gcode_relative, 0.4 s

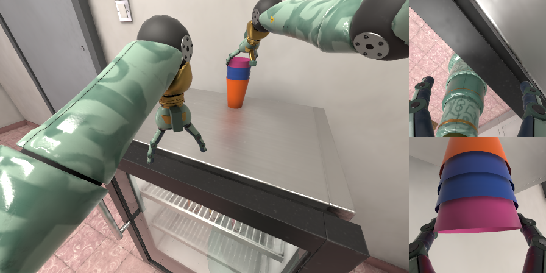R 621 -332 154, 73 -10 -68, 13 99 0, 71, tips 0 -42 97, 0 40 97. L 352 -63 55, 0 0 -100, 0 -100 0, 83, tips 0 50 96, 0 -49 97. Camera 115 -31 249, 78 -28 -56, -34 -94 0

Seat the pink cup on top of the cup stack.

T1 G91 G1 X0.2 Y0.1 Z-0.5 A0.1 B0.2 C0.0 S73.4
T1 M100 (thumb) 0.0 -9.8 -1.7
T1 M100 (index) 0.0 16.0 -1.6
T2 G91 G1 X0.3 Y-0.1 Z-0.1
